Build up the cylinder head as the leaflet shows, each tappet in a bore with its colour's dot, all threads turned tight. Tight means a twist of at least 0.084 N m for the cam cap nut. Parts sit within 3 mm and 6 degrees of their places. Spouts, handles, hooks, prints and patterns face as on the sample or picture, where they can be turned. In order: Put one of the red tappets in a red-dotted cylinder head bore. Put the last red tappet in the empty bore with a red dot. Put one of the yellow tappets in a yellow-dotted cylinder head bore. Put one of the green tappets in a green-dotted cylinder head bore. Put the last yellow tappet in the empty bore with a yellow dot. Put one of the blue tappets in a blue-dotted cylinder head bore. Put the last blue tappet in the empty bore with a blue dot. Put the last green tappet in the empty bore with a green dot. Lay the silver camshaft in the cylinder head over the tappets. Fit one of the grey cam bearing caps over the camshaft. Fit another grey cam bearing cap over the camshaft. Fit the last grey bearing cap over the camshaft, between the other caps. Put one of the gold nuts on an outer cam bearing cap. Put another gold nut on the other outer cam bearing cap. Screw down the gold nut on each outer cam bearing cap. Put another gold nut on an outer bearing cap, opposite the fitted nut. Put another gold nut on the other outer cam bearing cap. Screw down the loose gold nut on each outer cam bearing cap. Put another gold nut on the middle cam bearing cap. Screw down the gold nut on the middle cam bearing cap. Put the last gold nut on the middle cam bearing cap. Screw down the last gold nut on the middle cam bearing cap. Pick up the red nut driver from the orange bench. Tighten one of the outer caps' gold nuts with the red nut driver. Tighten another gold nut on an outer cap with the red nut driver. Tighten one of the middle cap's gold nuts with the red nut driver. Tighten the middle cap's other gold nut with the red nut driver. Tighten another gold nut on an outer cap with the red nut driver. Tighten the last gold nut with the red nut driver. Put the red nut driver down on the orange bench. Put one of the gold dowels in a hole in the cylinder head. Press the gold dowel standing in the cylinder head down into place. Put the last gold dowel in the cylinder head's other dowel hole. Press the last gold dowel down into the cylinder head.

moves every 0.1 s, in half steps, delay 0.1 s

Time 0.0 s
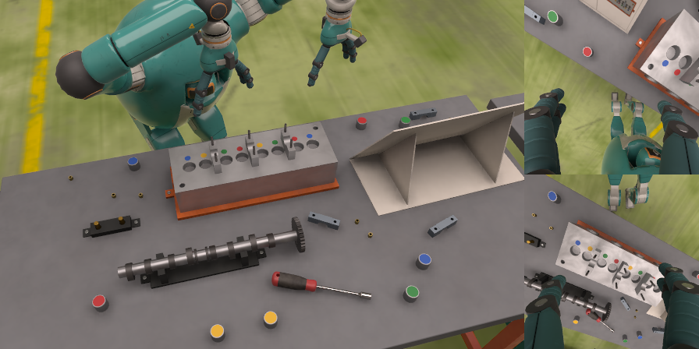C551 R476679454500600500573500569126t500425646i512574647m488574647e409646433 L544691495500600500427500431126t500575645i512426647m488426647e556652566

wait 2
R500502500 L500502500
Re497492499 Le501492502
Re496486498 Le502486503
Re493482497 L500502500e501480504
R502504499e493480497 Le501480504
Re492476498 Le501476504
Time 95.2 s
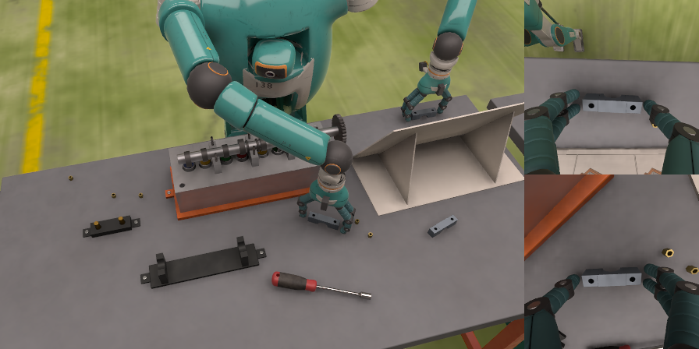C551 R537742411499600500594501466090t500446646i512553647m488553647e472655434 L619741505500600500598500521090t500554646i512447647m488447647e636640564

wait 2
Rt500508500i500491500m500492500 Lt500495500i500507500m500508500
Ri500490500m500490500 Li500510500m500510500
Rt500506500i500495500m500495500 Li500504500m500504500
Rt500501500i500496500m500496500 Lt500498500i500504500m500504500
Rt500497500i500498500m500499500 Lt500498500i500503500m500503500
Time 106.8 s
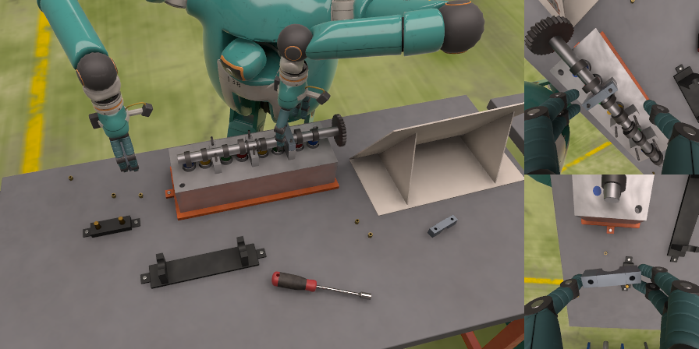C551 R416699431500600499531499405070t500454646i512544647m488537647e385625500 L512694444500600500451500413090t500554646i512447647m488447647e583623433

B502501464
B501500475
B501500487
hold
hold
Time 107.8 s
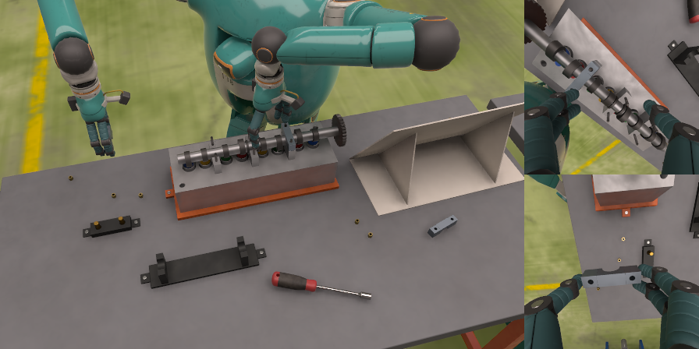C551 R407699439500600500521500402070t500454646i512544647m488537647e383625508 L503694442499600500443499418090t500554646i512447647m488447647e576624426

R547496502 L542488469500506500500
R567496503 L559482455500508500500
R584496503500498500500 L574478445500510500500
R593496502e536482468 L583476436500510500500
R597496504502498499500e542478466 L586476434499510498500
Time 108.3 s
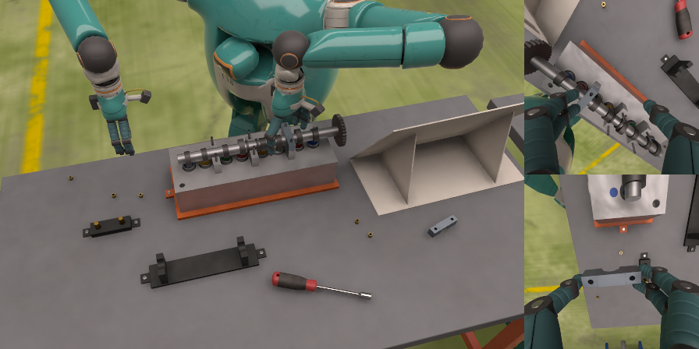C551 R424698440500600500522500403070t500454646i512544647m488537647e389622503 L517690431499600500438500422090t500554646i512447647m488447647e594628434

R597494504 L586476434499512498500
R597498504 L586478434499512498500
R597494504500498500500 L586474434499510498500
R598494506 L588474440499510498500
R595496505e560484467 L590476448499512498500
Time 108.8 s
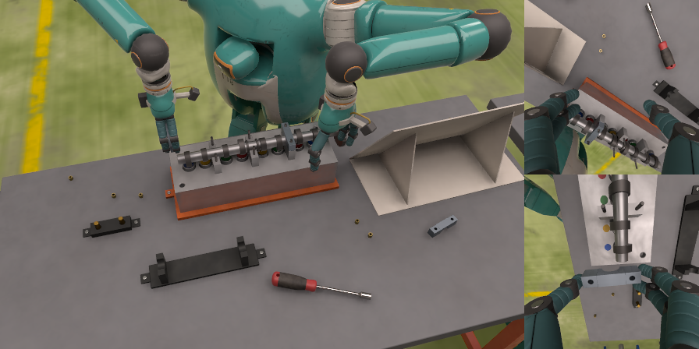C551 R450697441500600500524501403070t500454646i512544647m488537647e402618492 L541683413500600500430500428090t500554646i512447647m488447647e609632446

R584502503 L595482462499512498500
R572508502501498497500 L597494475500512500500
R547512502 L597514490500510500500
R527514501 L595532498499510498500
R510510500 L592548503499510498500e535524558
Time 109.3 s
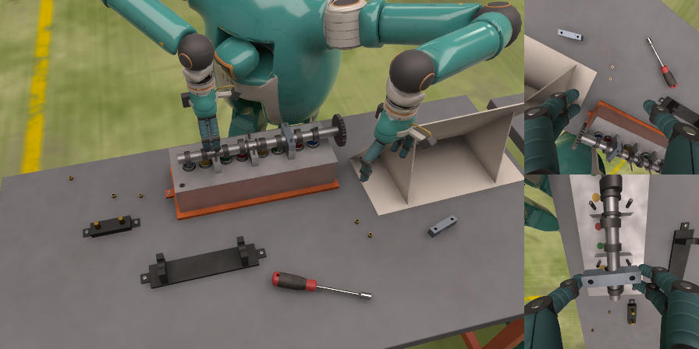C551 R469698441500600501525501403070t500454646i512544647m488537647e413618486 L567682405499600500423500436090t500554646i512447647m488447647e619636460

R503506501 L589558502499510498500
L589564502499508498500
L589568502499508498500
L582574503500508500500
L574580503500508500500e510510529
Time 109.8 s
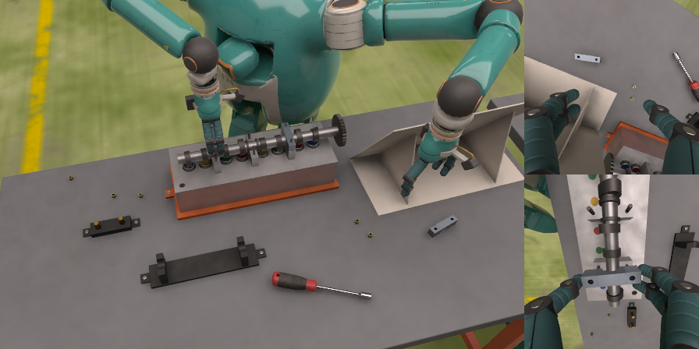C551 R470700441501600501525500403070t500454646i512544647m488537647e413618485 L591699406500600500418500443090t500554646i512447647m488447647e625640473

R499500498 L568586500499506498500e508510519
L559590501497506499500e503506508
L552588501500506500500e502502499
L543582502500504500500e498502489
L529562500e497500488
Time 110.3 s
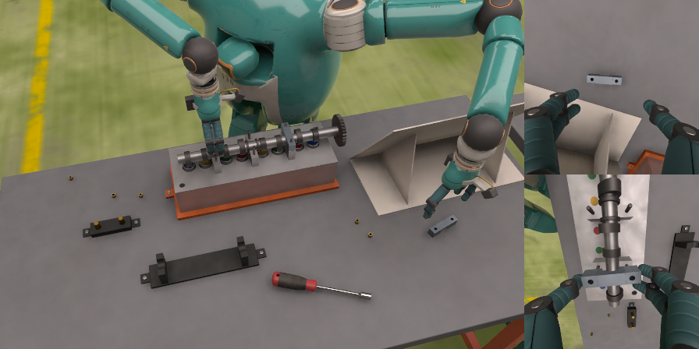C551 R469700441501600501525500403070t500454646i512544647m488537647e413618485 L607723406500600500415500448090t500554646i512447647m488447647e626641474

L518546502499502498500
L507522500
L500510500
hold
hold
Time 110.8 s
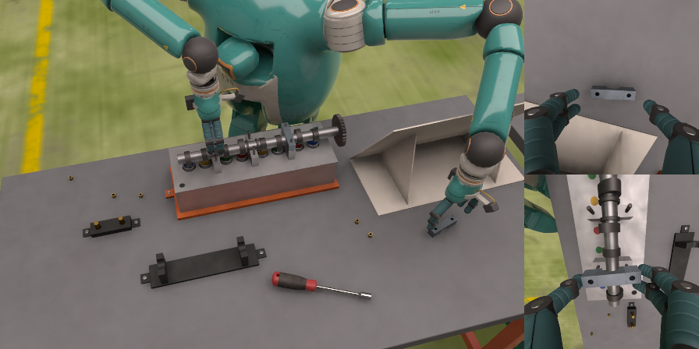C551 R469700441501600501525500403070t500454646i512544647m488537647e413618485 L611731406500600500414500449090t500554646i512447647m488447647e625641472

L500500500
hold
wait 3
Le497492495
Le494482492
Le492478488
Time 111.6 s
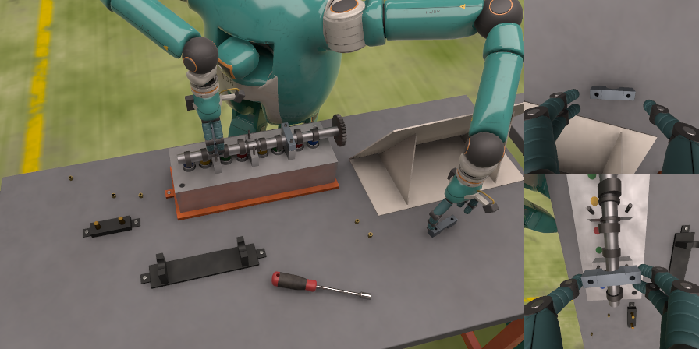C551 R469700441501600501525501403070t500454646i512544647m488537647e413618485 L611731406500600500414500449090t500554646i512447647m488447647e625639471

Le490480490
Le490482490
Le492484491
R500496500498500501500 Le493484493
Le490486490
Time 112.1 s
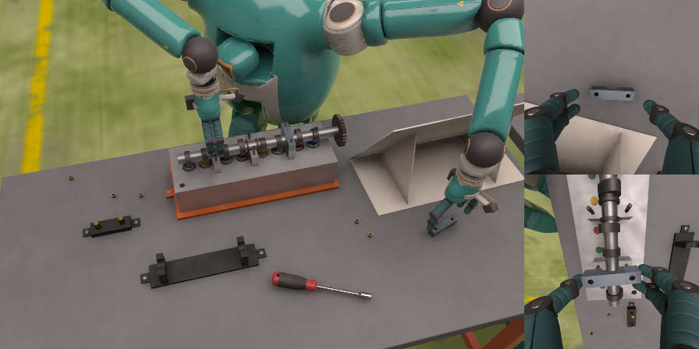C551 R469700441501600500525500403070t500454646i512544647m488537647e413618485 L611731406500600500414500449090t500554646i512447647m488447647e622634469

L500502500e492486491
Le492486491
Le492486491
Le489486491
L500500500
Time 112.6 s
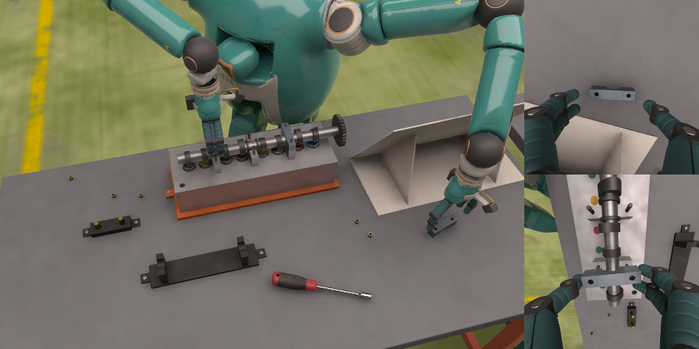C551 R469700441500600500525500403070t500454646i512544647m488537647e413618485 L611731406501600499414500449090t500554646i512447647m488447647e620630467

Le490486492
L500498500e489482491
Le488486489
L500502500501498502500e489488491
Le488488489
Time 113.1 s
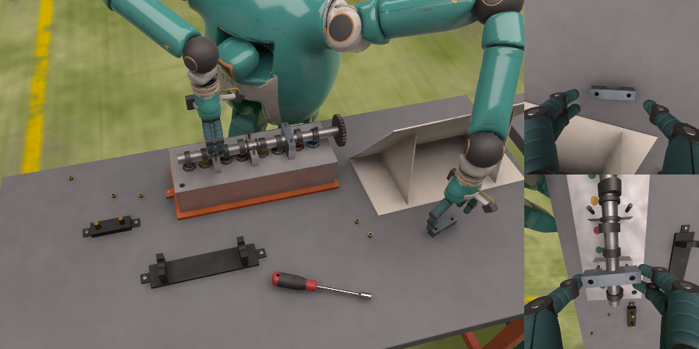C551 R469700441500600501525500403070t500454646i512544647m488537647e413618485 L611732406500600500414500448090t500554646i512447647m488447647e617627464

Le487486492
hold
hold
hold
hold
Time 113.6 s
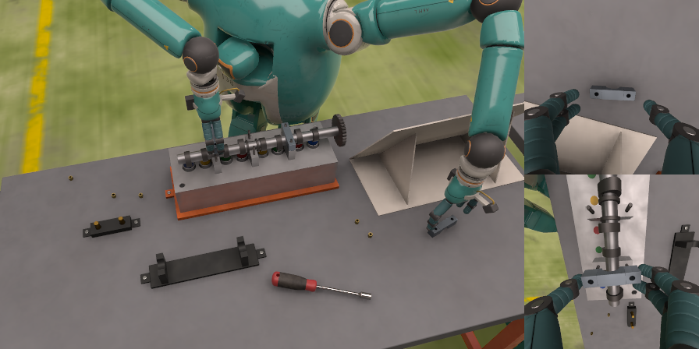C551 R469700441500600500525500403070t500454646i512544647m488537647e413618485 L611731406500600500414500448090t500554646i512447647m488447647e615625463

R499502498500504500500 L500506500
R499506498500506500500 L499512498500502500500
R499512498500506500500 L499522498
R499518498500506500500 L499528498499502498500
R499524498 L499532498
R501526497500502500500e505508494 L500528500
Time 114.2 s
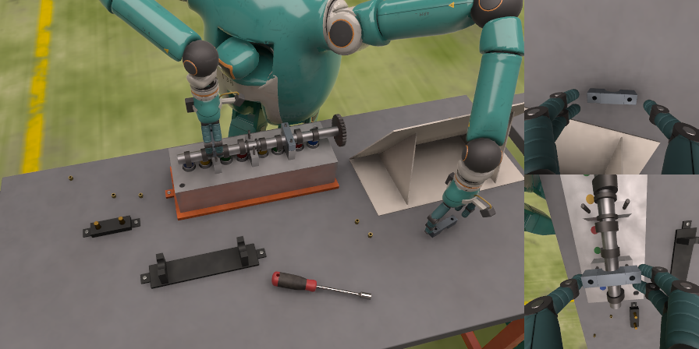C551 R469703441500600500520500402070t500454646i512544647m488538647e413620484 L610737406501600500414500449090t500554646i512447647m488447647e616629461

R501526497i500489499e507508493 L500520500
R500522500e504506495 L500510500
R499518503
R500506500 L500500500
R500502500
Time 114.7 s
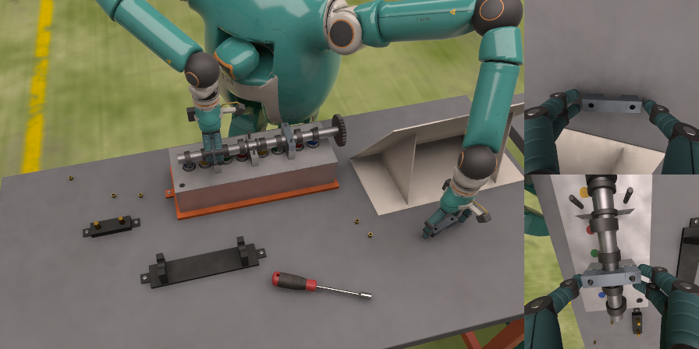C551 R469709441500600500519500402070t500453646i512544646m488538647e414621483 L610740406501600500414500449090t500554646i512447647m488447647e617630460

R500502500
hold
hold
Rt500505500i500493500 Lt500494500i500503500m500504500
Rt500502500i500497500 Li500511500m500510500
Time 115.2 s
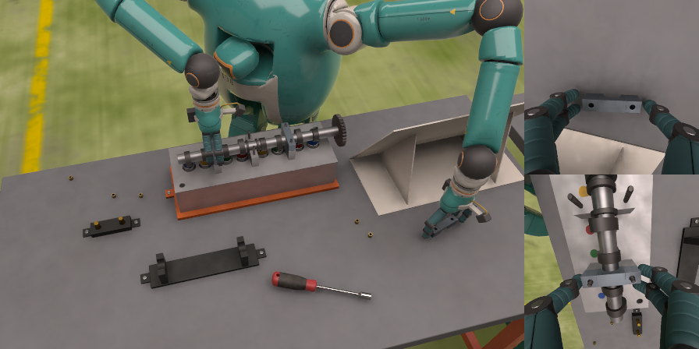C551 R469709441500600500519500402070t500453646i512544646m488538647e414622483 L610740406501600500414500449090t500554646i512447647m488447647e617630459

Rt500499500i500501500m500501500 Lm500505500
Rt500498500i500502500m500502500 Li500504500m500505500
Rt500496500i500503500m500504500 Li500503500m500503500
Rt500495500i500504500m500505500 Lt500502500i500501500m500501500
Rt500493500i500507500m500514500 Lt500498500i500504499m500503500
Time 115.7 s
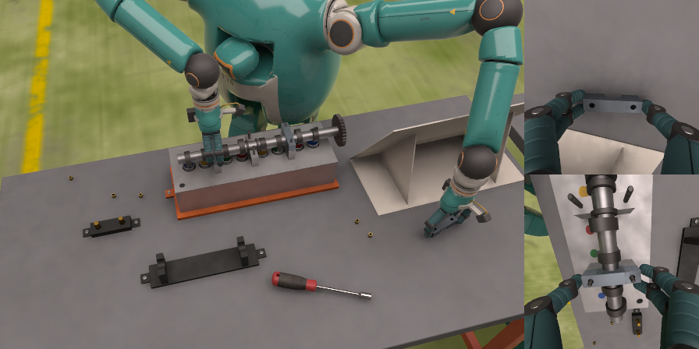C551 R469709441500600500519500402076t500450646i512547647m488540647e414622483 L610740406501600500414500449077t500549646i512455647m488455647e617630459

Rt500496500 Lt500494500i500506499m500505500
Lt500490500i500509500m500508500
Lt500490500i500509500m500508500
hold
Lt500490499i500509499m500507499
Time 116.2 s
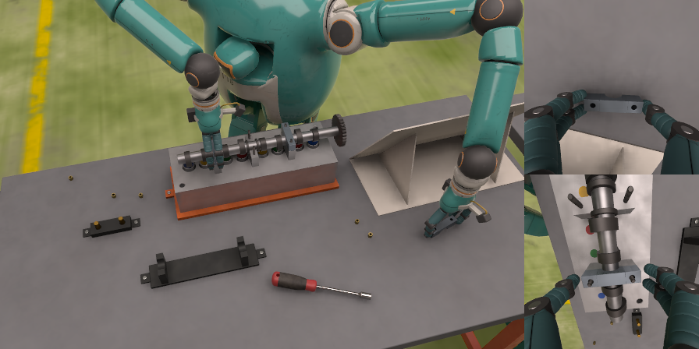C551 R469709441500600500519500402090t500446646i512553647m488553647e414621483 L610740406501600500414500449073t500549646i512458647m488458647e617630459

hold
R500496500 L500496500
R500490500 L497490499
R497478502 L492478498500504500500
R490470507 L483466500500508500500
R472464516 L464450500500514500500
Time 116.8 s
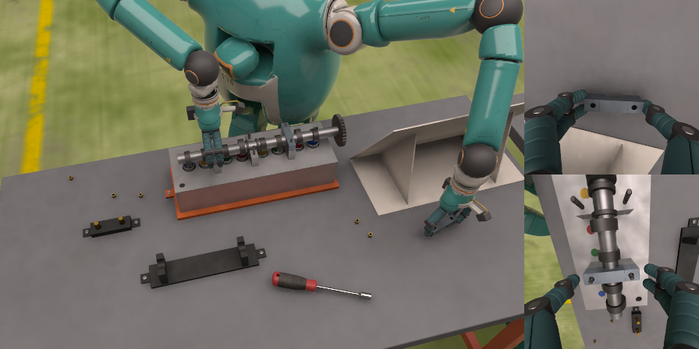C551 R469705441500600500519500402090t500446646i512553647m488553647e413620485 L609737406501600500413500451073t500549645i512458647m488458647e616628461

R455464526 L447438500500522500500e487466516
R435468537e444478550 L434428499500528500500
R421478544e437482560 L425424500500532500500
R415484549e432488568 L422422500500532500500
R411492551e433494572 L423426501503532501500
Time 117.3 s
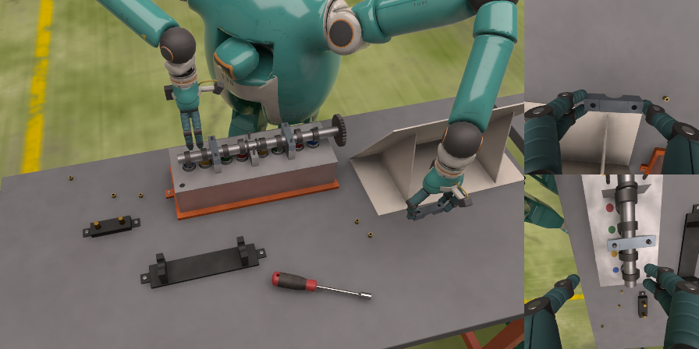C551 R453697450500600500519500402090t500446646i512553647m488553647e397615499 L593719406501600499404501473073t500549645i512458647m488458647e614620466

R411494551 L425426503501532502500
R411490551 L425428507501532502500
R410490552501500502500 L425436517501534502500
R411492551 L425448525501534502500
R411492551e456514588 L424464530500534500500
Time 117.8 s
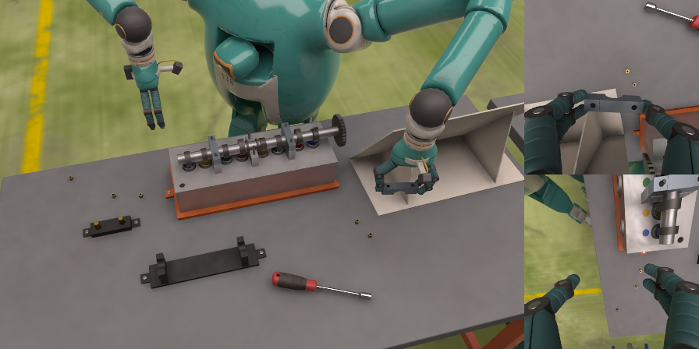C551 R429695464500600500519500402090t500446646i512553647m488553647e381617522 L572700409501600500400501504073t500549645i512458647m488458647e614620467

R411492551e463514591 L422480534500536500500
R415492549e469518589 L420492535501536502500
R418492546e476520582 L420496535501536502500
R434494538 L422498534503536501500
R451494528 L422498534500536500500
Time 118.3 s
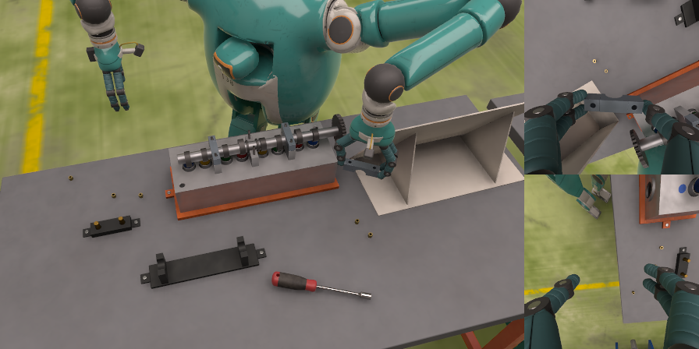C551 R406693477500600500519500402090t500446646i512553647m488553647e373622545 L551696418501600499407501537073t500549645i512458647m488458647e615634454

R471500515 L422500534500538500500
R486498505 L420496535501538502500
L418498536503536501500e426570413
L419498538502536499500e419536424
L419498538500538500500e418506437
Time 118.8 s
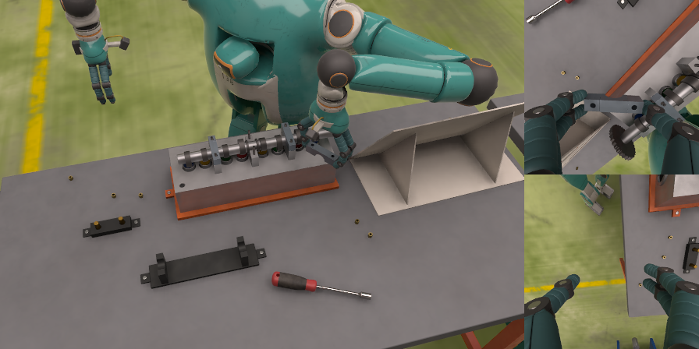C551 R401692480500600500519500402090t500446646i512553647m488553647e372624549 L530696428501600500425500566073t500549645i512458647m488458647e599657429

L420496535500538500500e418486447
L420498535501536502500e413494450
L420496535501536502500e411490459
L421498537501536502500e408490464
L423496536501536502500e412480473
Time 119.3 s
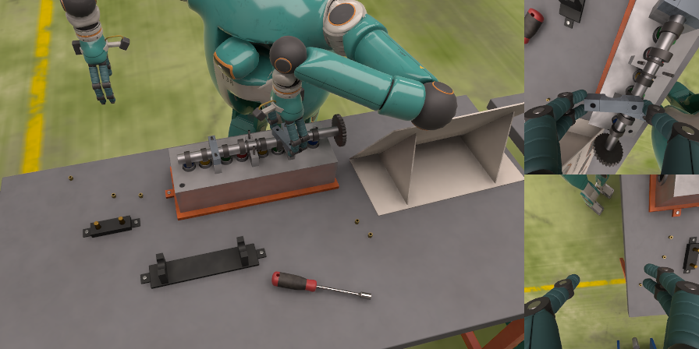C551 R401692480500600500519500402090t500446646i512553647m488553647e372623549 L508695438501600499452501588073t500549645i512458647m488458647e574654417

L432506532500532500500e418490479
L442508525498526501500e429500485
L460514520501520502500e450512491
L476514511501512502500e473512496
L491510504
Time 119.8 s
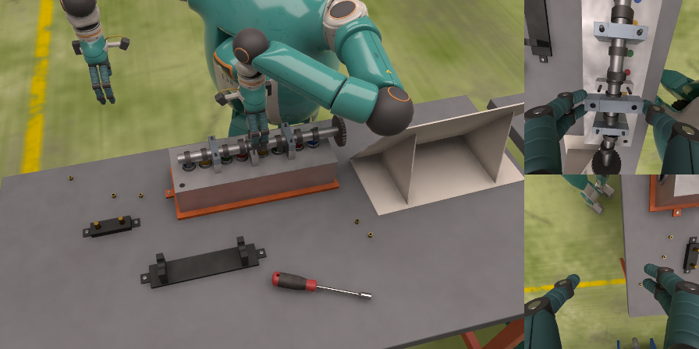C551 R400692480500600500519500402090t500446646i512553647m488553647e372624549 L493697445500600500475500597073t500549645i512458647m488458647e558654413

L498506501
hold
hold
hold
L502502499
L502506499
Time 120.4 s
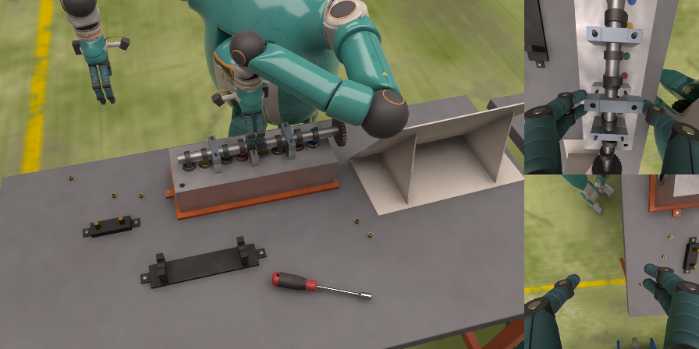C551 R401692480500600500519500402090t500446646i512553647m488553647e372623549 L492698445500600500476500597073t500549645i512458647m488458647e558655414

L501514497
L501522497
L502526499500498500500
L501526502
L500524500
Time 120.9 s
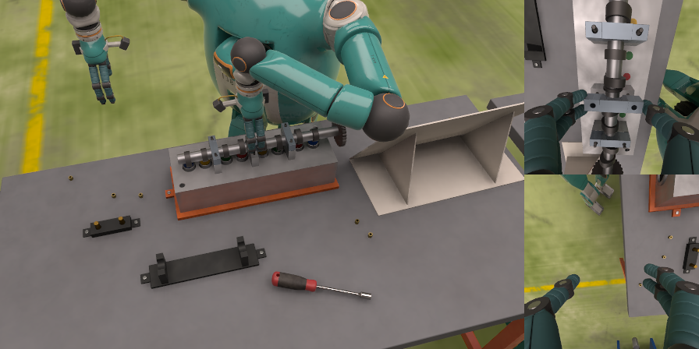C551 R401692480500600500519500402090t500446646i512553647m488553647e372623549 L492703445500600500475500597073t500548645i512458647m488458646e559658413

L500522500
L500516500
L500508500
hold
hold
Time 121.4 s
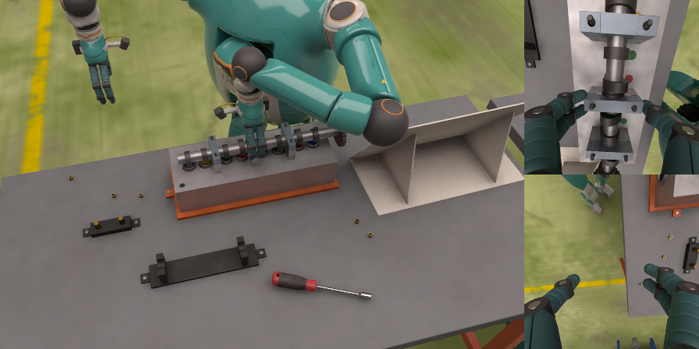C551 R401692480500600500519500402090t500446646i512553647m488553647e372623549 L492708445500600500476500597073t500548645i512458647m488458646e559661413

L500500500
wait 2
Lt500495500i500504500m500503500
Lt500501500i500500501m500500501
Lt500501500i500499500m500498500
Lt500503500i500498500m500498500
Lt500504500i500496500m500496500
Lt500507500i500491500m500490500
Lt500504500
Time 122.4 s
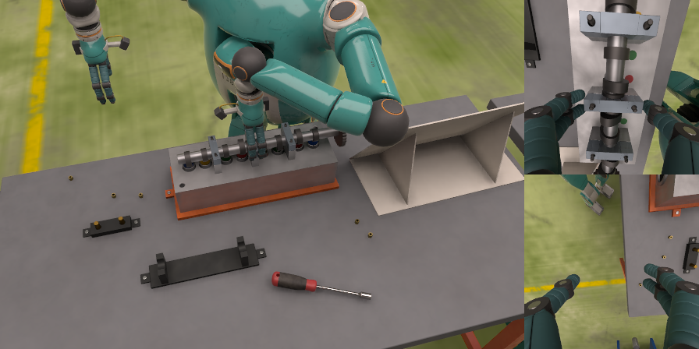C551 R401692480500600500519500402090t500446646i512553647m488553647e372623549 L492708445500600500475500597084t500554645i512452647m488452647e559661413

Lt500501500
hold
hold
L500498500
L500494500
L500486500
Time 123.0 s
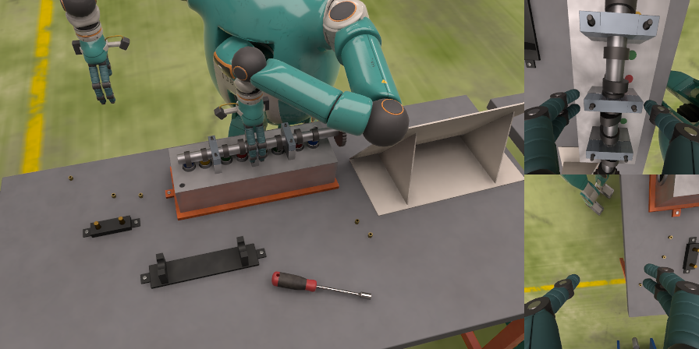C551 R401692480500600500519500402090t500446646i512553647m488553647e372623549 L492707445500600500476500597091t500555645i512447647m488447647e559660413

L502476499
L514466495
L527458489
L545460484
L564468476
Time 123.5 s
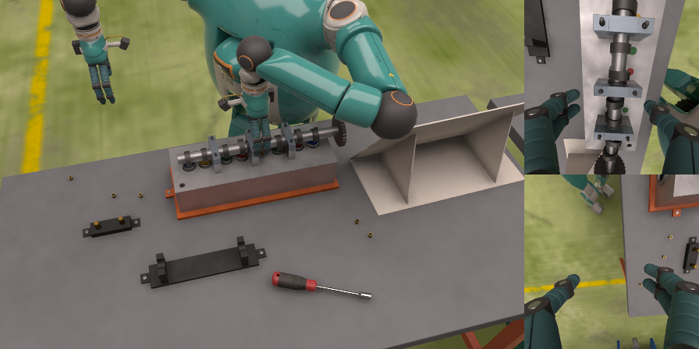C551 R400692480500600500519500402090t500446646i512553647m488553647e372623549 L498698443500600499475501597091t500555645i512447647m488447647e565655415

L579478470
L585486469
L587492468e608474552
L586496466
L582498468
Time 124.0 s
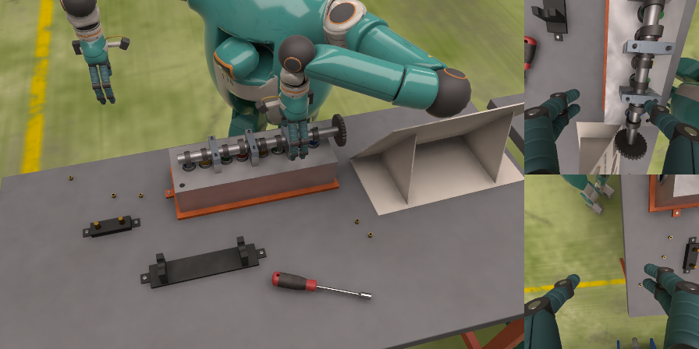C551 R401692480500600500519500402090t500446646i512553647m488553647e372624549 L521694434500600500475500597091t500555645i512447647m488447647e594649427

L573498472
L557500478
L538502484
L519502492
hold
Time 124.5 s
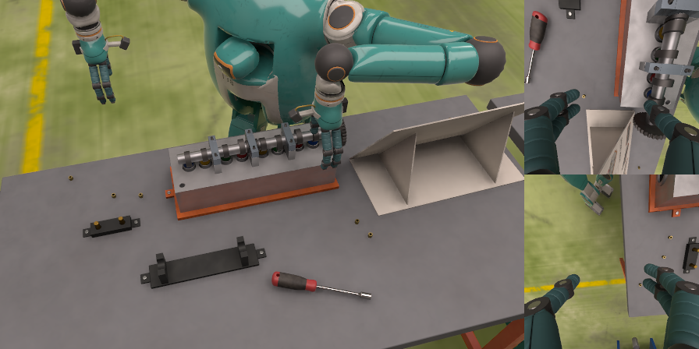C551 R401692480500600500519500402090t500446646i512553647m488553647e372624549 L534694429500600500476500597091t500555645i512447647m488447647e607643440

hold
hold
B498498504
B494493514
B488485529
B482477544
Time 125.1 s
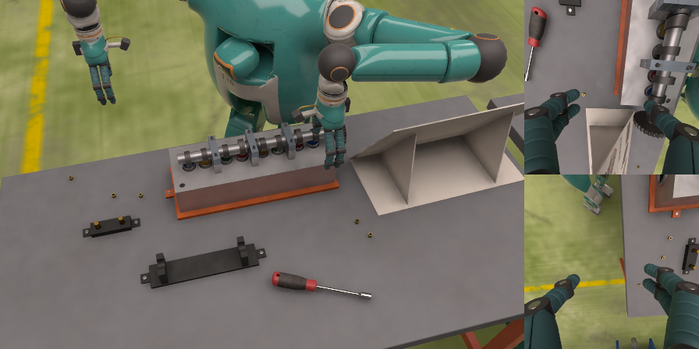C551 R401692479500600500522501402090t500446646i512553647m488553647e370624547 L536695431500600500473500596091t500555645i512447647m488447647e609643448

B477471554
B475468561
B475467563
L501500497 B475468561
B478471554
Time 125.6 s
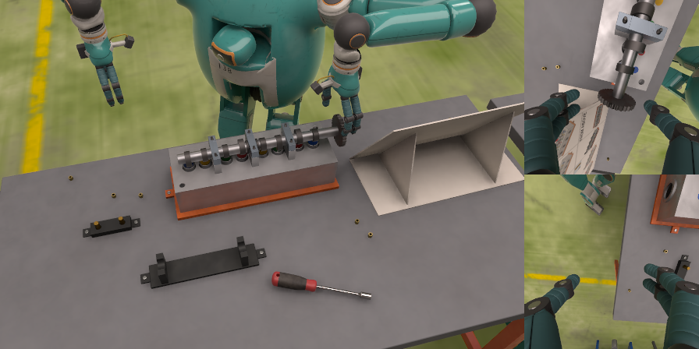C551 R404692478500600500542500409090t500446646i512553647m488553647e359624536 L546694460500600500453500588091t500555645i512447647m488447647e615643492

B482476545
B487484532
L502502496500500500500 B493492516
hold
hold
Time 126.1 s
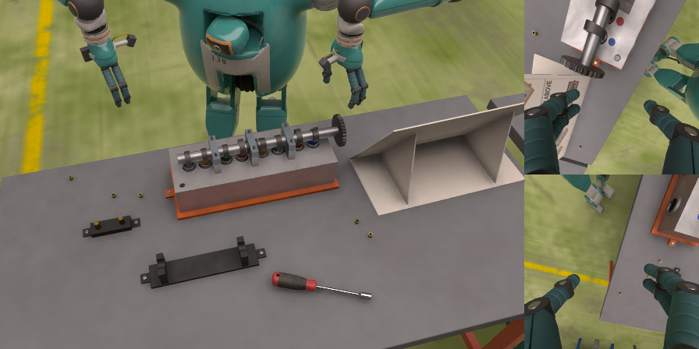C551 R406692477500600500553500415090t500446646i512553647m488553647e355624530 L549694477501600499442501582091t500555645i512447647m488447647e614643513

hold
hold
hold
hold
hold
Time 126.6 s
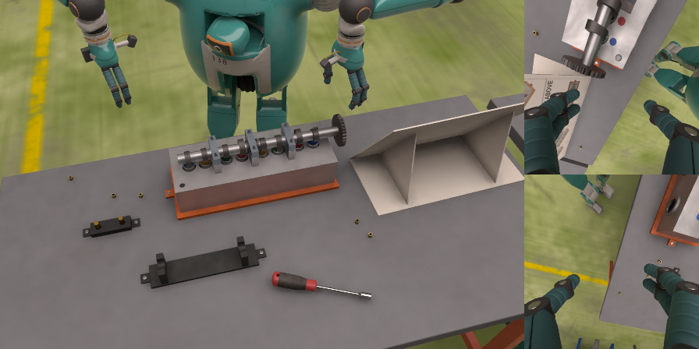C551 R406692477500600500553500415090t500446646i512553647m488553647e355624530 L549694476500600500443501582091t500555645i512447647m488447647e614643513

R499502498500498500500t500502500i500499500m500499500 Lt500497501
R494506495500492500500t500510500i500491500m500491500 L509504503500494500500t500487501i500508500m500509500
R488514489500482500500t500513500i500488500m500488500 L522508507500488500500t500486500i500511500m500511500
R475528478500464500500t500510500i500488500m500488500 L542516512500478500500t500491500i500511500m500511500
R463540467500448500500i500488500m500488500 L560526517500466500500i500511500m500512500
